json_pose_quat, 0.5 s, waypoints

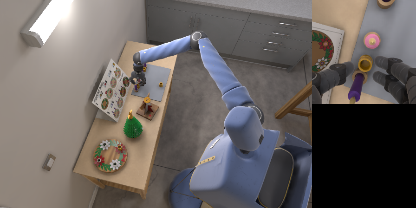R 910 -391 75, 13 -2 -99, -86 -50 -10, 34, tips 0 -29 176, 15 27 178, -15 27 178. Base. Camera 243 424 1576, 25 -42 -87, -85 -52 1
{"arm": {"position": [0.910, -0.391, 0.075], "rotation": [0.021, -0.864, 0.499, -0.060], "gripper": 0.034, "thumb": [0.000, -0.029, 0.176], "index": [0.015, 0.027, 0.178], "middle": [-0.015, 0.027, 0.178]}, "base": [0.000, 0.000, 0.000]}

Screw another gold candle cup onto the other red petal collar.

{"arm": {"position": [0.912, -0.389, 0.044], "rotation": [-0.001, -0.866, 0.500, -0.004], "gripper": 0.017, "thumb": [0.000, -0.017, 0.176], "index": [0.015, 0.015, 0.178], "middle": [-0.015, 0.015, 0.178]}}
